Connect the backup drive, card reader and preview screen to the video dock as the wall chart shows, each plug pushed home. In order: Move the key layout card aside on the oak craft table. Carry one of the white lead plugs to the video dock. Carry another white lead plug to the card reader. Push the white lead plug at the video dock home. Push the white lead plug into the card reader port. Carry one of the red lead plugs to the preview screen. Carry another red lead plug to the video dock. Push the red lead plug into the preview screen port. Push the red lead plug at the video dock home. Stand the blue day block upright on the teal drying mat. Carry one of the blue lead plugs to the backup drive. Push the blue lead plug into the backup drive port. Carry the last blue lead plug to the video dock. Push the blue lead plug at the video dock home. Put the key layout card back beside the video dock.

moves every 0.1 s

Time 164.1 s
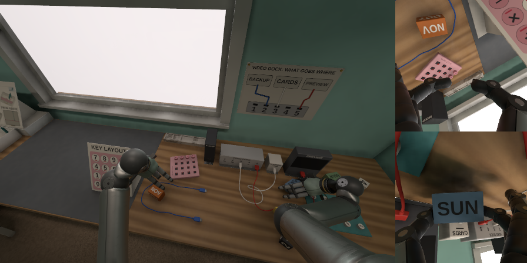C545 R624683345463580547416493446066t500454645i523578645m500537638r477578645e573620284 L452647343491588547426463557029t500524629i523399631m500478631r477397629e454637242 E500544

R500505500512498504500
R500504498507499502500
R501503496
R501502495
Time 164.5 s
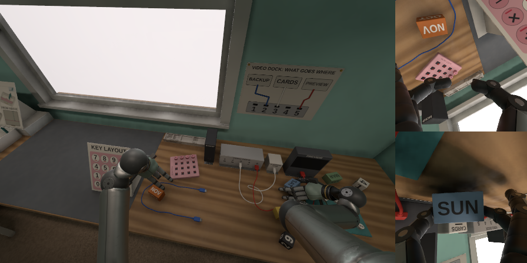C545 R624685345458572556418497443066t500454645i523578645m500538638r477578645e576619285 L452647343491588547426463557029t500524629i523399631m500478631r477397629e454637242 E500544

R502502494
R503502494
R502502494
R501501495
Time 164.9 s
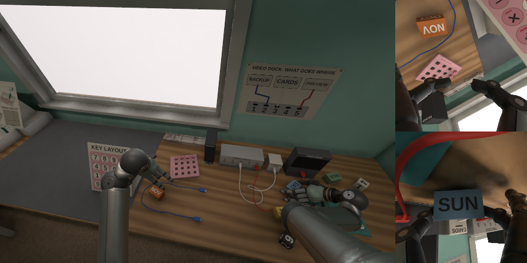C545 R625686343458572556418496443066t500454645i523578645m500538638r477578645e578619284 L452647343491588546426463557029t500524629i523399631m500478631r477397629e454637242 E500544

R501500496
hold
hold
hold
R499499499t500503500m500496500
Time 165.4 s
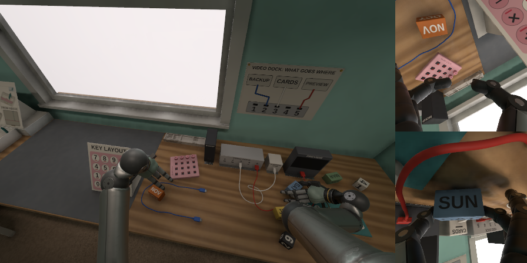C545 R626687342458572556418496443066t500454645i523578645m500538638r477578645e578619284 L452647343491588547426463557029t500524629i523399631m500478631r477397629e454637242 E500544

Rt500501500m500499500
Rt500499500m500500501
Rm500501501
Rt500499500m500501502
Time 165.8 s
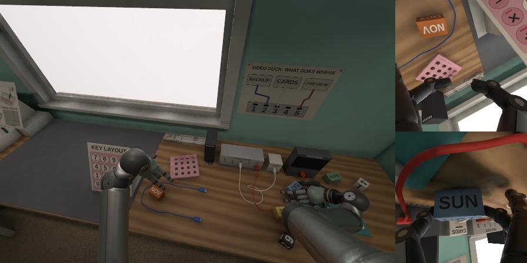C545 R626687342458572556418496443069t500453645i523578645m500540639r477578645e578619284 L452647343491588547426463557029t500524629i523399631m500478631r477397629e454637242 E500544

Rt500498500m500501503
Rm500501504
hold
Rt500494501i500511494m500503505r500511494
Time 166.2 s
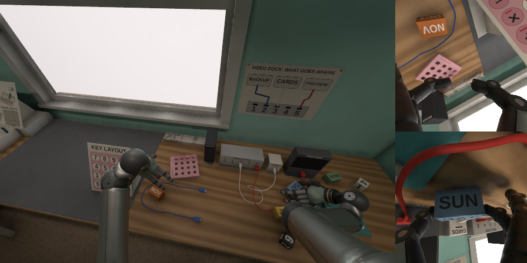C545 R625687342458572556418496443072t500452645i523578645m500542643r477578645e578619284 L452647343491588546426463557029t500524629i523399631m500478631r477397629e454637242 E500544

Rt500492500i500517491m500507503r500516491
Ri500515492m500508503r500517490
Rt500495499i500513492r500514490
R499496499i500510492m500503500r500510492
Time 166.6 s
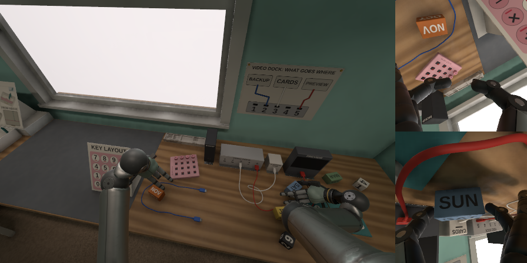C545 R625687342458572556418496443085t500446645i523593637m500548647r477593637e578619284 L452647343491588546426463557029t500524629i523399631m500478631r477397629e454637242 E500544

R499493499t500499500r500507494
R499489499t500502500i500505495
R499482499
R498478499499501499500t500503500
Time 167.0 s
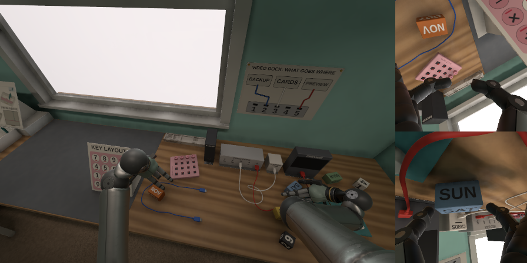C545 R626682342458572556418496443088t500444645i523601630m500550647r477601630e577616288 L452647343491588547426463557029t500524629i523399631m500478631r477397629e453637242 E500544

R497476499497503497500t500503500r500501499
R497478497493505495500t500503500
R497481496488508493500
R496485496485511490500
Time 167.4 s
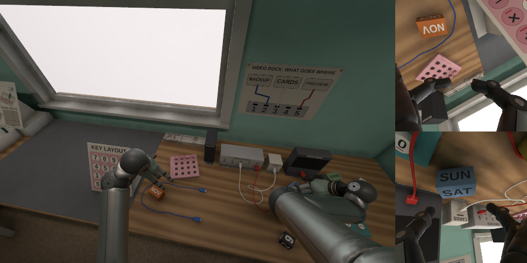C545 R625674341466579552414497449086t500447645i523602629m500550647r477602629e567614292 L452647343491588546426463557029t500524629i523399631m500478631r477397629e454637242 E500544

R495488496485513487500
R494490496485514486500
R493491496485516485500
R488492496488517487500
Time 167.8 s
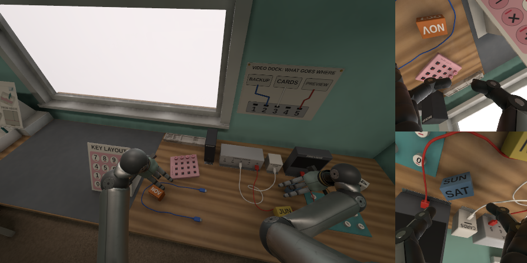C545 R624669339497595532405507471085t500448645i523602629m500550647r477602629e562628272 L452647343491588546426463557029t500524629i523399631m500478631r477397629e454637242 E500544

R479492496492518490500
R470492496497520495500
R460493494501522500500
R453493494504523505500
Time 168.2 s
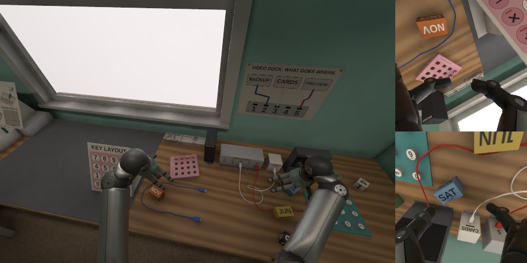C545 R612667337515596523401515500085t500448645i523602629m500550647r477602629e563635255 L452647343491588546426463557029t500524629i523399631m500478631r477397629e454637242 E500544

R448493494507525508500
R447493494508525509500
R446493493508525510500
R446493493507525510500
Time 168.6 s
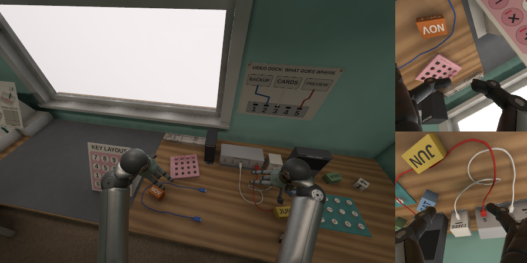C545 R589664334512595528408500539085t500448645i523602629m500550647r477602629e555637242 L452647343491588546426463557029t500524629i523399631m500478631r477397629e454637242 E500544

R447494494507524510500
R451495495506522510500
R455495495505520510500
R465495495504516508500
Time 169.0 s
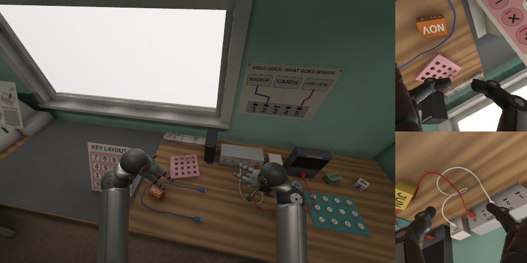C545 R567661332510594533427484567085t500448645i523602629m500550647r477602629e559638232 L452647343491588546426463557029t500524629i523399631m500478631r477397629e454637242 E500544

R477497496503511506500
R488498498502506504500
R495499499
hold
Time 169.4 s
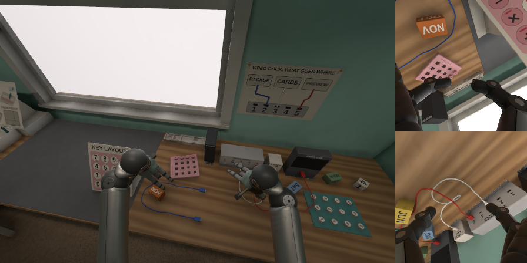C545 R560660331508594534436478574085t500448645i523602629m500550647r477602629e561638230 L452647343491588546426463557029t500524629i523399631m500478631r477397629e454637243 E500544

hold
hold
hold
hold
R501500499
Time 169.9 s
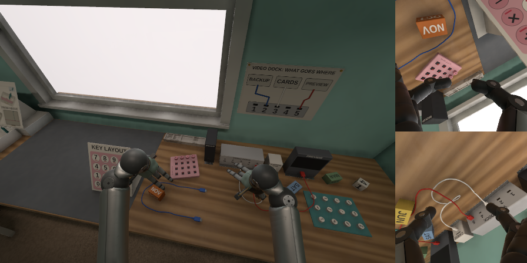C545 R560660331508594534436478574085t500448645i523602629m500550647r477602629e561638230 L452647343491588547426463557029t500524629i523399631m500478631r477397629e454637242 E500544

hold
hold
hold
E508500
E530500
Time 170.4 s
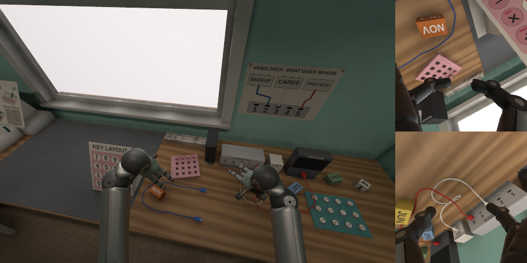C545 R561661331508594534436478574085t500448645i523602629m500550647r477602629e561638230 L453647344492588547427463557029t500524629i523399631m500478631r477397629e454637243 E500544

E563500
E596500
E619500
E629500
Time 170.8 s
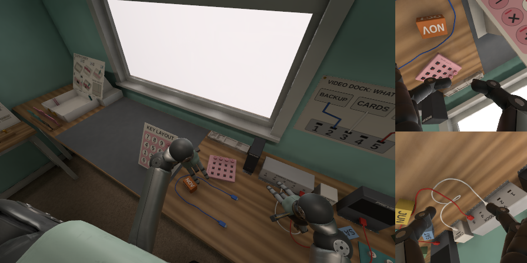C545 R599661299521594528472478594085t500448645i523602629m500550647r477602629e557638207 L505647355512588546456463582029t500524629i523399631m500478631r477397629e465637263 E525544

E622500
E601500
E566500
hold
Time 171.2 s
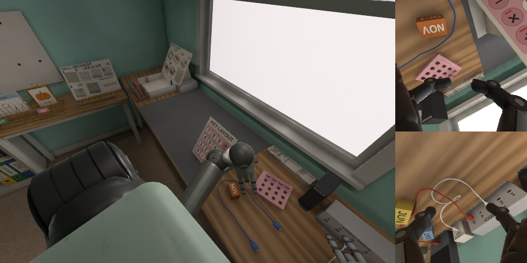C545 R620661255531594517512478597085t500448645i523602629m500550647r477602629e544638188 L557647345529588537493463593029t500524629i523399631m500478631r477397629e482637276 E548544

hold
hold
hold
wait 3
B499501498
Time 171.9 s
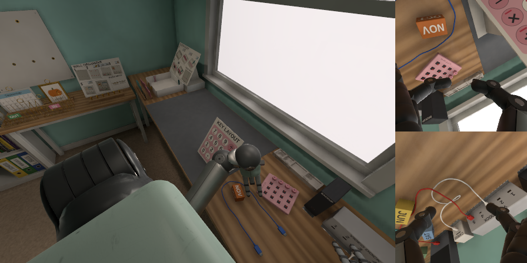C545 R621661252531594516515478596085t500448645i523602629m500550647r477602629e543638187 L560647343530588536496463593029t500524629i523399631m500478631r477397629e484637277 E550544

B497503492
B495505483
B492507475
B489510468
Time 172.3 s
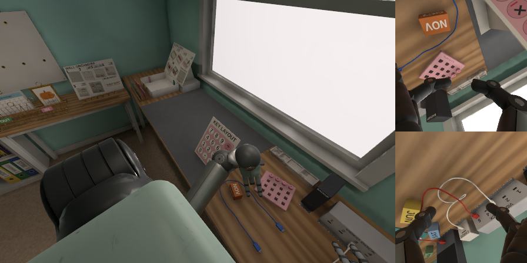C545 R620661252531594516515478596085t500448645i523602629m500550647r477602629e543638186 L560647343530588536496463593029t500524629i523399631m500478631r477397629e483637276 E550544

B487512461
B485514455
B483517448
B481519442
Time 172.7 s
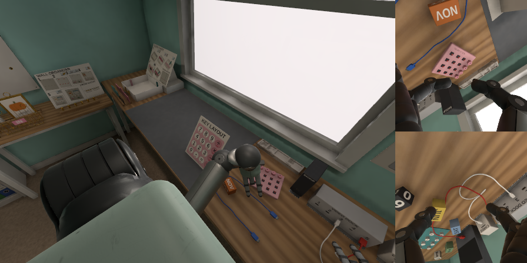C545 R620661252531594516515478596085t500448645i523602629m500550647r477602629e543638187 L560647343530588536496463593029t500524629i523399631m500478631r477397629e483637277 E550544

R499499500 B479520436
B478521432
B478523428
B477525425
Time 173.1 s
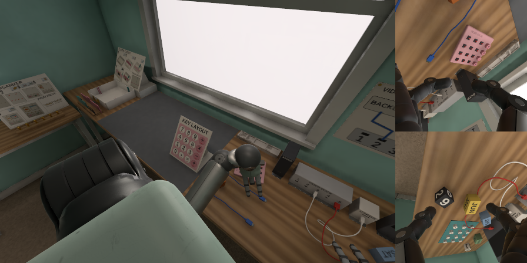C545 R620661252531594516515478596085t500448645i523602629m500550647r477602629e543638187 L560647343530588537496463593029t500524629i523399631m500478631r477397629e484637277 E550544

B475525423
B475526421
B475526419
B474527416
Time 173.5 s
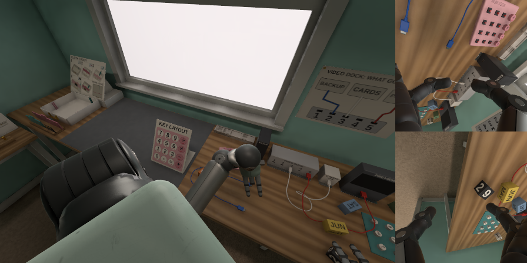C545 R621661252531594516515478596085t500448645i523602629m500550647r477602629e540638186 L560647343530588537496463593029t500524629i523399631m500478631r477397629e484637278 E550544

B474527417
B474527418
B475525421
B475525423
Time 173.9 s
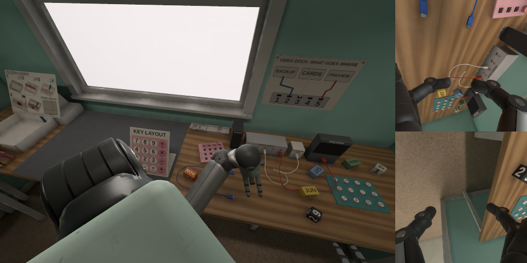C545 R621661252531594516515478596085t500448645i523602629m500550647r477602629e543638187 L560647343530588537496463593029t500524629i523399631m500478631r477397629e484637277 E550544

B477523427
B478522430
B479521436
B480520440
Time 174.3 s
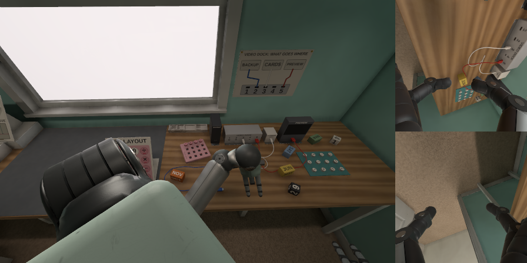C545 R621661252531594516515478596085t500448645i523602629m500550647r477602629e543638187 L560647343530588537496463593029t500524629i523399631m500478631r477397629e484637277 E550544

B483517446
B484515451
B486513457
B489511465
